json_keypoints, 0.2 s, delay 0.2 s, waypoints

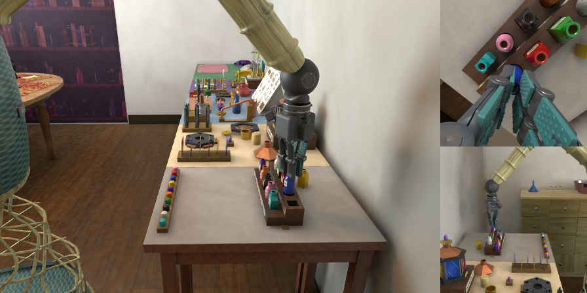R 834 -275 124, 0 0 -100, 98 19 0, 10. Camera 430 -911 494, 29 87 -39, 95 -32 0
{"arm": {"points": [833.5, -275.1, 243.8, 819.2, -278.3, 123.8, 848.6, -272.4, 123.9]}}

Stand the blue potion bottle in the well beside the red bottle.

{"arm": {"points": [833.2, -275.4, 225.8, 823.9, -277.6, 105.8, 843.6, -273.7, 105.9]}}
